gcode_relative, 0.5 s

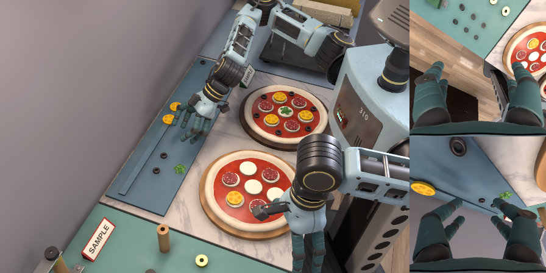R 536 -172 78, 60 13 -79, -21 98 0, 51, tips 19 -34 131, 19 34 131, -19 33 131, -19 -33 131. L 417 317 266, 0 0 -100, 0 -100 0, 112, tips 19 66 131, 19 -66 131, -19 -66 131, -19 66 131. Base. Camera 676 659 964, -16 -66 -73, -98 22 2

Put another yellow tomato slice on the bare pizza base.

T1 G91 G1 X28.5 Y-79.4 Z-18.3 A-0.3 B2.5 C-0.5 S51.7
T2 G91 G1 X0.0 Y-0.4 Z0.1
